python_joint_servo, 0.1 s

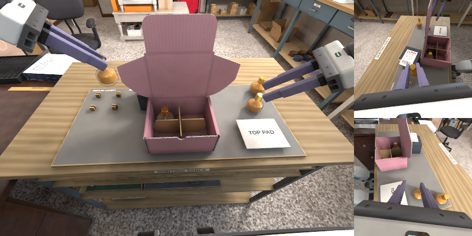R joints 35 64 -10 101 -76 89 -42, 473 -293 128, 27 64 -72, 92 -39 0, 48. L joints 111 60 -95 97 -54 66 -35, 515 174 212, 24 -64 -73, -94 -35 0, 21. Torso joints 279. Base. Head -3 50. Camera 147 -4 414, 64 -4 -77, -6 -100 0
right.servo_j([0.617, 1.110, -0.181, 1.768, -1.327, 1.550, -0.725])
right.gripper.move(0.048)
left.servo_j([1.944, 1.056, -1.660, 1.694, -0.945, 1.144, -0.610])
left.gripper.move(0.021)
torso.move(0.279)
base.move(0.000, 0.000, 0.000)
head.move(-0.057, 0.877)

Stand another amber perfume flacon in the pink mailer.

right.servo_j([0.647, 1.105, -0.189, 1.621, -1.335, 1.600, -0.851])
left.servo_j([1.997, 1.142, -1.648, 1.878, -0.979, 1.134, -0.480])
left.gripper.move(0.012)
head.move(-0.055, 0.877)
